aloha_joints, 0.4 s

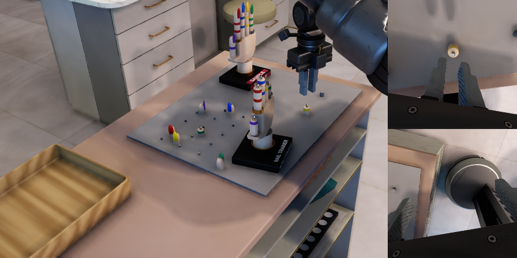R joints 132 34 -110 131 -70 29 -131, 400 -220 260, 0 0 -100, -68 -73 0, 110. L joints 111 8 -123 110 -56 11 7, 465 87 91, -1 1 -100, -4 -100 -1, 18. Torso joints 742. Camera -331 851 708, 74 -38 -56, -51 -86 -8
[1.945, 0.133, -2.142, 1.917, -0.973, 0.191, 0.125, 0.16, 2.308, 0.596, -1.925, 2.295, -1.227, 0.501, -2.288, 1.00, 0.742]

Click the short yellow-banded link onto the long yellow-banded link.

[1.907, 0.121, -2.169, 1.901, -0.947, 0.151, 0.056, 0.16, 2.307, 0.598, -1.925, 2.294, -1.227, 0.500, -2.290, 1.00, 0.742]
